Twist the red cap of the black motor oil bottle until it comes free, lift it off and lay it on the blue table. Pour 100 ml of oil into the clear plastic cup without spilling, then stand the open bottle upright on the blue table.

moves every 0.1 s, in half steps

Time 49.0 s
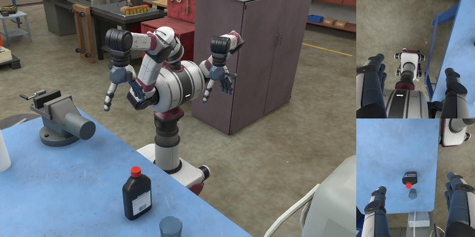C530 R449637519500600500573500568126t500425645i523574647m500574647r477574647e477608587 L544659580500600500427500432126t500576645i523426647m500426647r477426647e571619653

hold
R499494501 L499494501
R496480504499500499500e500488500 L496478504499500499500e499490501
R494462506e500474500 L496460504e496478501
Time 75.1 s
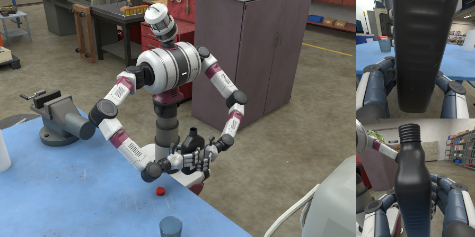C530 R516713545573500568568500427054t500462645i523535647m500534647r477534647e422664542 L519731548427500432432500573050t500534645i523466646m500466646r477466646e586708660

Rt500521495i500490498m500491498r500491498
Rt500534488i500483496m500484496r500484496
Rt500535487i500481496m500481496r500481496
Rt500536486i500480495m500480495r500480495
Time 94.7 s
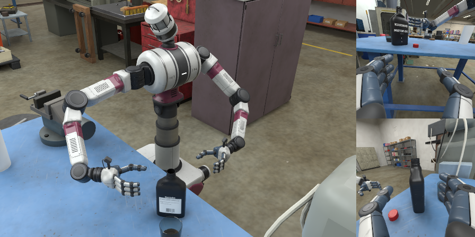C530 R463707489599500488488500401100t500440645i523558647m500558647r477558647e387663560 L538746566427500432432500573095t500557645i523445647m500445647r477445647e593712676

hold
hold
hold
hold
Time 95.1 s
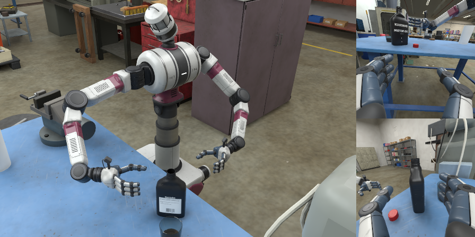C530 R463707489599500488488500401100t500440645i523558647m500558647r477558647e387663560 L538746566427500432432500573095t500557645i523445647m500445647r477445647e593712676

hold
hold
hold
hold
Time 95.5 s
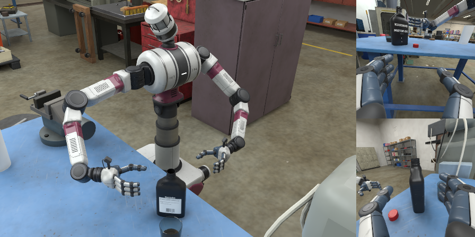C530 R463707489599500488488500401100t500440645i523558647m500558647r477558647e387663560 L538746566427500432432500573095t500557645i523445647m500445647r477445647e593712676

done
